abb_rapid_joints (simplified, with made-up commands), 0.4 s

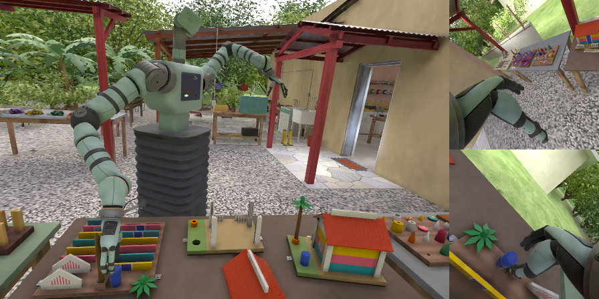R joints -22 56 -3 78 32 -44 83, 225 -659 790, 0 1 -100, 50 -87 0, 42, tips 13 12 104, 17 67 106, 4 67 105. L joints -12 135 11 114 117 -42 49, 434 353 1231, 0 0 -100, -100 0 0, 81, tips 13 10 103, 18 -89 104, 3 -90 105. Torso joints 366. Base. Camera 679 -1042 1280, -35 90 -27, 92 38 6
T_ROB_R: MoveAbsJ [-21.8,56.2,-3.3,77.5,32.4,-44.0,83.5], v10, fine, tool0;
T_ROB_R: g_MoveTo 42.0;
T_ROB_R: Set_thumb [12.6,12.1,104.5];
T_ROB_R: Set_index [17.5,66.8,105.6];
T_ROB_R: Set_middle [3.9,66.7,105.0];
T_ROB_L: MoveAbsJ [-11.9,134.7,11.4,114.4,117.0,-42.3,49.2], v10, fine, tool0;
T_ROB_L: g_MoveTo 80.6;
T_ROB_L: Set_thumb [12.7,10.3,103.3];
T_ROB_L: Set_index [17.8,-89.0,104.3];
T_ROB_L: Set_middle [3.4,-89.5,105.2];
Set_torso [366.3];
Set_base [0.0,0.0,0.0];

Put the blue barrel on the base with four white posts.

T_ROB_R: MoveAbsJ [-20.1,54.6,-4.2,74.9,30.6,-42.6,82.9], v30, fine, tool0;
T_ROB_R: g_MoveTo 41.0;
T_ROB_R: Set_thumb [12.6,14.0,104.5];
T_ROB_R: Set_index [17.4,66.2,105.5];
T_ROB_R: Set_middle [3.9,65.7,105.0];
T_ROB_L: MoveAbsJ [-12.0,134.7,11.4,114.4,117.0,-42.3,49.1], v10, fine, tool0;
